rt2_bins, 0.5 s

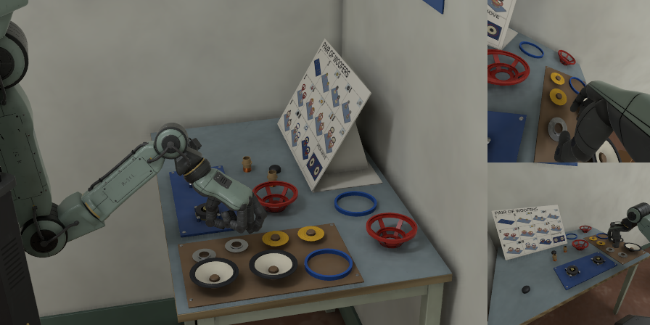R 322 -370 50, 1 -2 -100, 12 -99 2, 31, tips 22 22 131, 21 91 134, 8 53 90, -13 48 80. Base. Camera -947 -1022 999, 79 39 -48, 42 -91 -5

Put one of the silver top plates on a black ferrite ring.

0 128 128 122 128 128 126 206 128 130 128 129 123 128 128 128 128 128 128 128 128 128 128
